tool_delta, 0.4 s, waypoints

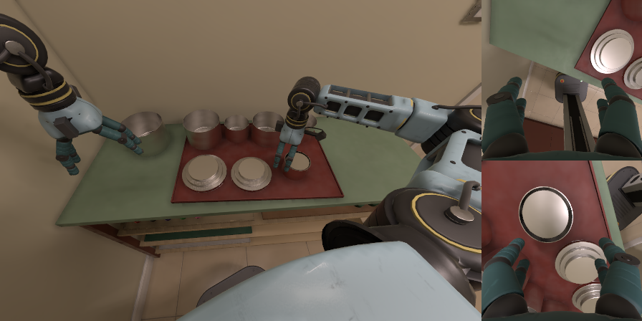R 158 444 386, 1 100 0, -40 0 -92, 108, tips 19 -62 131, 19 62 131, -19 62 131, -19 -61 131. L -311 295 255, 0 100 0, 89 0 45, 112, tips 19 66 131, 19 -66 131, -19 -66 131, -19 66 131. Base. Camera 565, 0 78 62, 100 0 0

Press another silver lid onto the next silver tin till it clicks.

R400557522500500500500t500500500i500500500m500500500r500500500 L500499500500500500500 B500500500
